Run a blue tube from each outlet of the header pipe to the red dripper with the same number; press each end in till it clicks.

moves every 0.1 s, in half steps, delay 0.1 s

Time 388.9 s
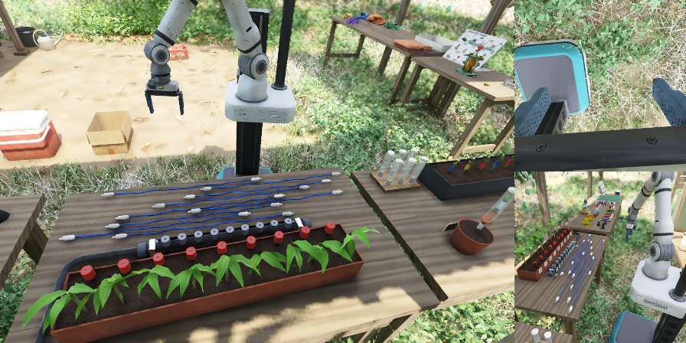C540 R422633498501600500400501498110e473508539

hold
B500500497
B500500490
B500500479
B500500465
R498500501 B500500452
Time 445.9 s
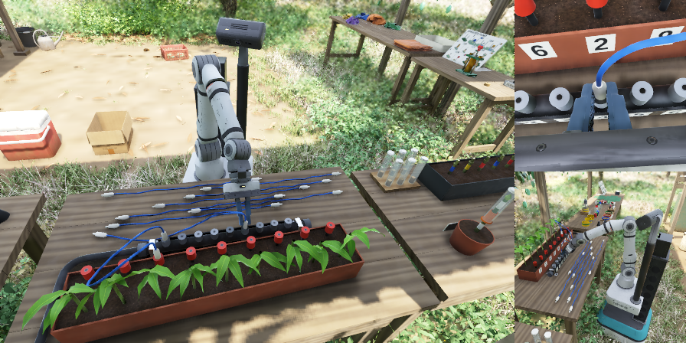C540 R506663383515571431403499478012e463586503

hold
hold
hold
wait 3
R498492507
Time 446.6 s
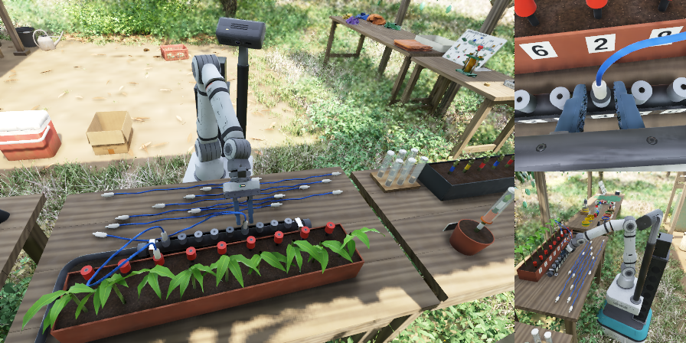C540 R506663383515571431403499478028e463586504

R497484516
R493474533503498503500
R489470547507494508500
R485466563511490513500
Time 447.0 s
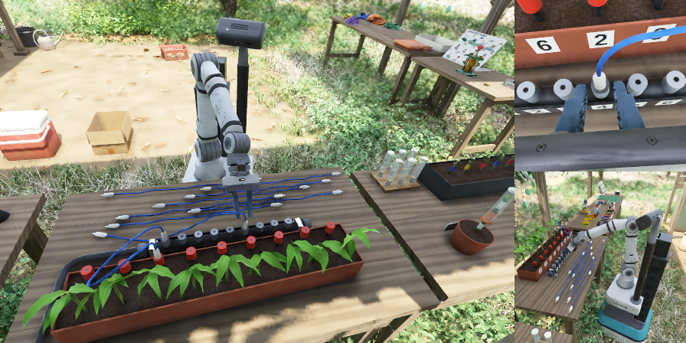C540 R505658390514573433403497476028e460585510

R482466573515488518500
R474470574518484521500
R464476564520480525500
R449484547522480526500
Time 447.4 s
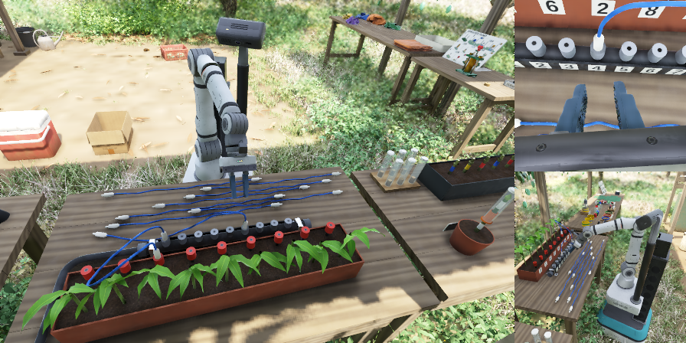C540 R499651405510582444408486463028e455586521

R436488528522482526500
R422492508522482526500
R412494494522480526500
R408496487522480526500
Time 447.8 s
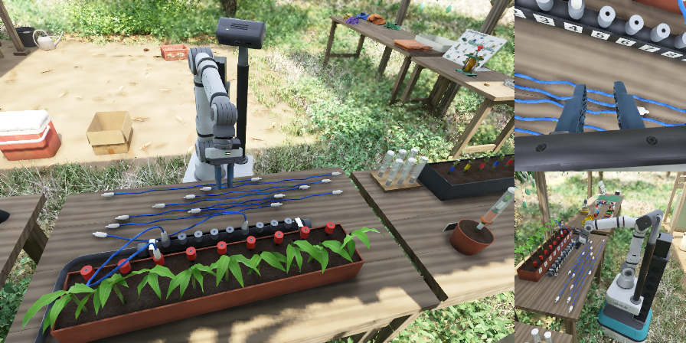C540 R483649408501591459418477447028e456585521

R406496488522482526500
R406496488523482528500
R406494488521482528500
R405496486520482527500
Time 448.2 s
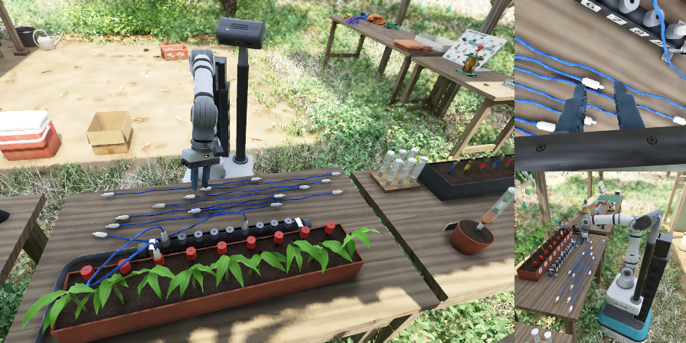C540 R463648405488596474432473432028e458585514

R408500481520480527495
R410508476523480528500
R413512472523482528500
R415518465520482527500
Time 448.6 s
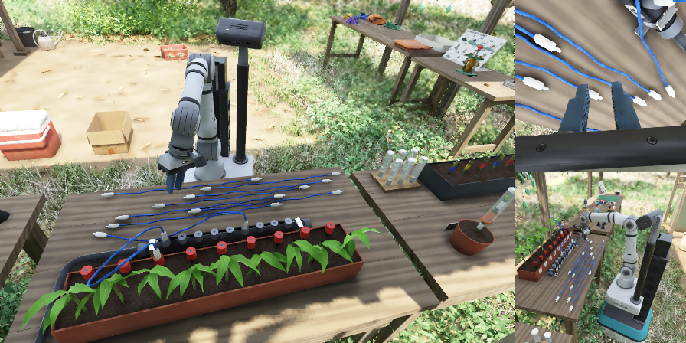C540 R446649402475596485446474420023e458586506

R416522463520480527500
R417522460520480527500
R419522460520482527500
R419524460520482527500
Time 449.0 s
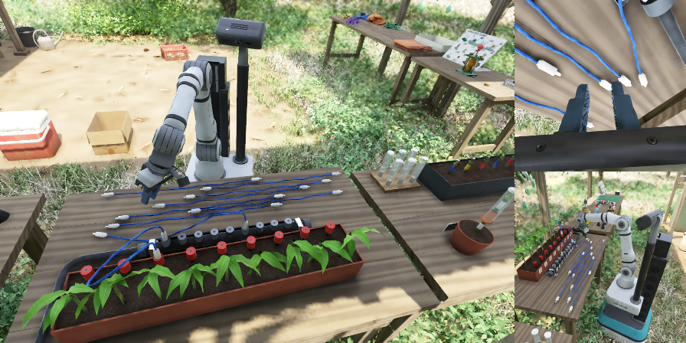C540 R426654393457590496465480408023e456589488

R419524460520480527500
R422522461520480527500
R427524463520480527500
R438532470517482523500
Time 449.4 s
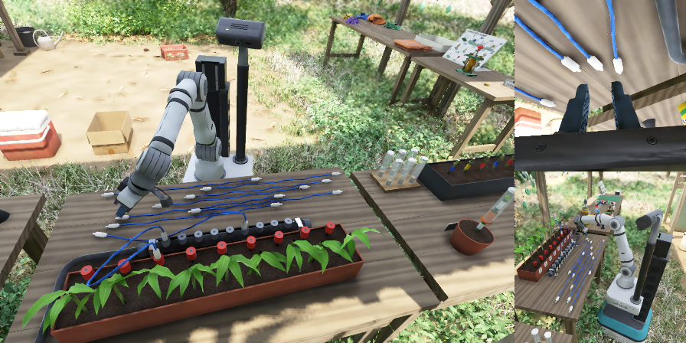C540 R409659384441580503483490402023e454594474

R450540476516486520500
R471542485513488517500
R486544490509490514500
R495532498505494509500
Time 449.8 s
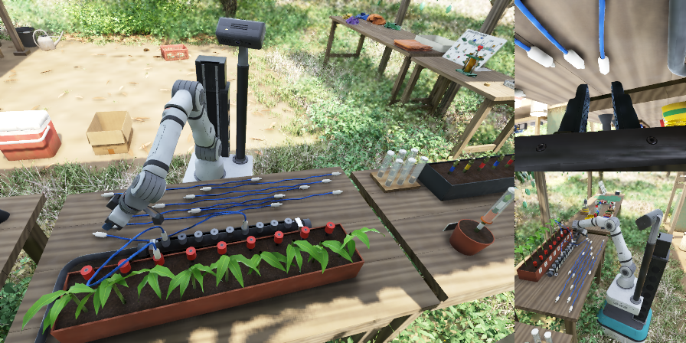C540 R402667381432573504492498400023e452597468

R498524501504496505500
R500512500501498502500
R500504500
hold
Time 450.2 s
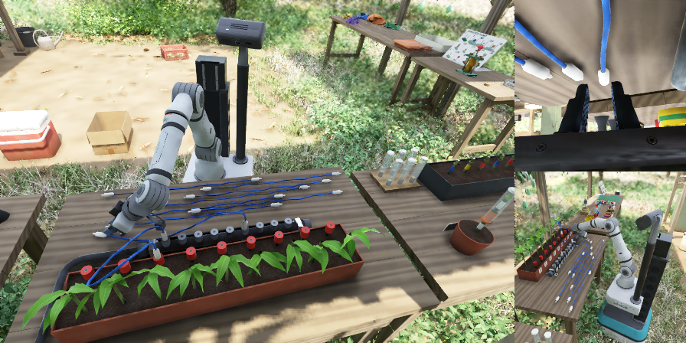C540 R401672381429570504495500400023e453599466

hold
hold
R489504500501500502500
R478512498500500506500
R469520497501502508500
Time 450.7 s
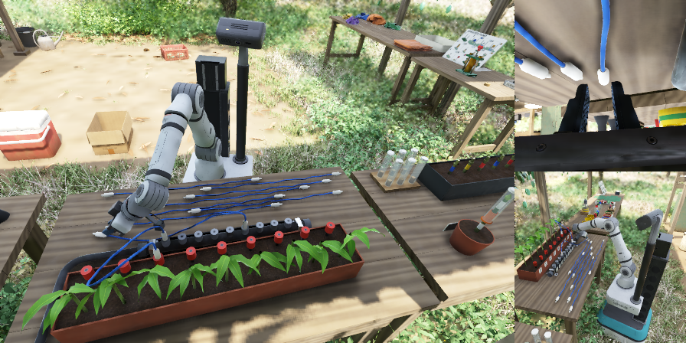C540 R399673380428569504494500400023e452599465

R467522497499502509500
R474522499
R483522500
R492516501501500502500
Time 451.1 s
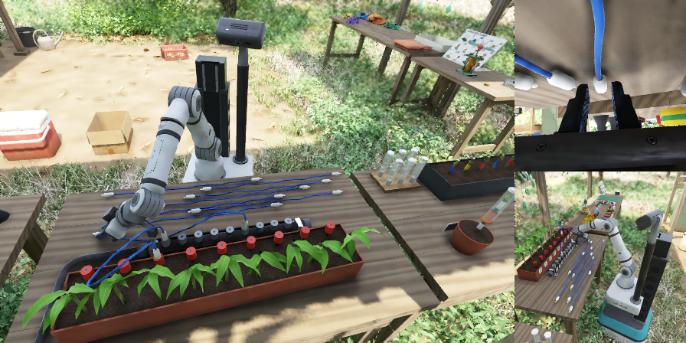C540 R393678380425566505494500400023e450601462

R496512500
R500506500500500500500
hold
R500504500500500500477
